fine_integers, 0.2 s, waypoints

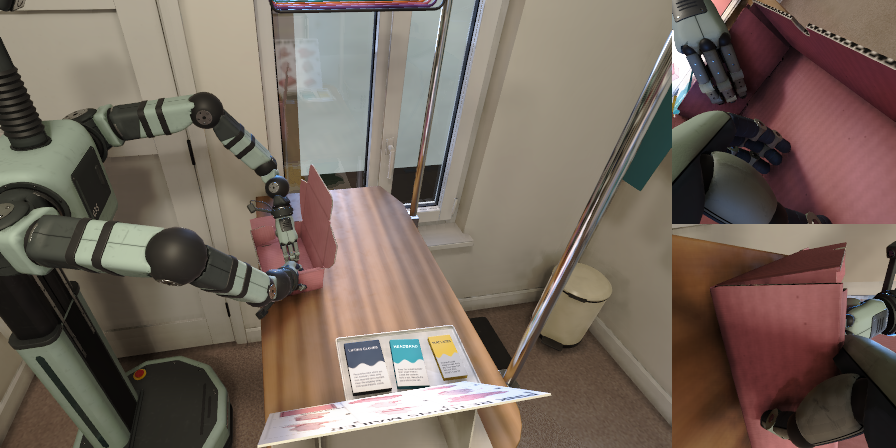R 555 -69 889, 55 19 -81, -20 98 9, 5, tips 8 31 104, 18 48 105, 4 48 105, -11 49 102. L 527 79 876, 0 3 -100, -16 99 3, 58, tips 12 -4 105, 17 -76 105, 3 -74 105, -10 -75 102. Base. Camera 491 -814 1661, 17 78 -60, 98 -20 1
55502,-6921,88864,-2140,25237,1950,476,768,3097,10387,1771,4825,10491,374,4841,10511,-1069,4899,10174,52713,7939,87592,-2524,31267,544,5815,1234,-409,10471,1716,-7592,10539,349,-7377,10504,-1032,-7468,10235,0,0,0

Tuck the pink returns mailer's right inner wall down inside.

55294,-7392,86293,-2220,25330,1821,91,1349,4384,9987,1759,4392,10365,401,4430,10330,-1063,4878,10175,52600,8057,86572,-2523,31402,1076,6117,1251,-398,10471,1816,-7290,10539,314,-8221,10692,-1029,-7486,10235,3,2,3
